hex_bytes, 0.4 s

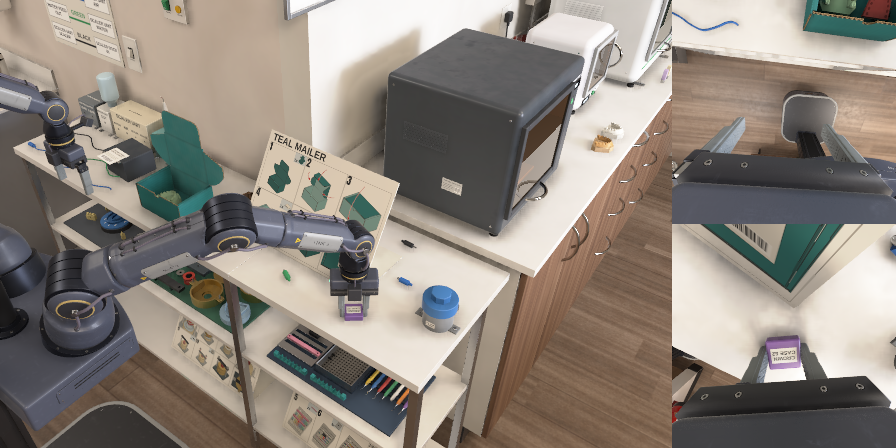R 35 1064 1017, 0 100 0, 100 0 2, 44. L -711 910 1351, 0 100 0, 80 0 -59, 110. Base. Camera 1937, 0 62 79, 100 1 0

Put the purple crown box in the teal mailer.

9166A659B7F980273BB10800800800800800800000800800800
